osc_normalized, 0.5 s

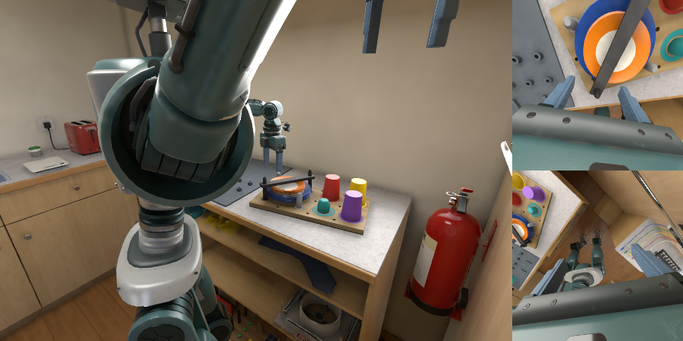R 360 -209 1374, 0 0 -100, 0 -100 0, 110. L 363 327 998, 1 0 -100, 23 -97 0, 76. Base. Camera 53 -538 1341, 25 89 -37, 96 -28 -2

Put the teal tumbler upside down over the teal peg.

[0.000, 0.000, 0.000, 0.000, 0.000, 0.000, -1.00, -0.513, 0.561, -0.030, -0.008, -0.010, 0.134, -0.37, 0.000, 0.000, 0.000]
